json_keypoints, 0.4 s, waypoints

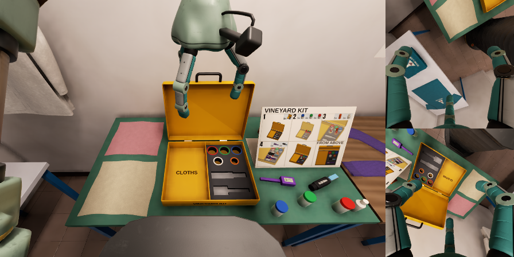R 372 -16 532, 0 0 -100, 0 100 0, 109, tips 0 -65 147, 53 30 147, -53 30 147. L 327 453 597, 0 0 -100, 0 -100 0, 142, tips 0 82 147, 71 -41 147, -71 -41 147. Base. Head 0 46. Camera 107 1 708, 69 0 -72, 0 -100 0
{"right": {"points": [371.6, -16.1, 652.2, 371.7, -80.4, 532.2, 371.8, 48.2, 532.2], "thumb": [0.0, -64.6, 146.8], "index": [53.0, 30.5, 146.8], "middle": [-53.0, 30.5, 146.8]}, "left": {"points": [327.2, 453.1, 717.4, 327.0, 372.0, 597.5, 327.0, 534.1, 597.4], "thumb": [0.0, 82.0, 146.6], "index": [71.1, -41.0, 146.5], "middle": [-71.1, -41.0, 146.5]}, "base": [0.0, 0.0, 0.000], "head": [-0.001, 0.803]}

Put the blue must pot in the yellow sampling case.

{"right": {"points": [358.6, -85.0, 567.0, 358.5, -137.5, 447.0, 358.6, -32.6, 446.9], "thumb": [0.0, -52.5, 146.7], "index": [43.0, 24.9, 146.8], "middle": [-43.0, 24.9, 146.8]}, "left": {"points": [326.6, 453.6, 717.2, 326.4, 372.7, 597.2, 326.5, 534.8, 597.3]}, "base": [0.0, 0.1, 0.000], "head": [0.000, 0.802]}
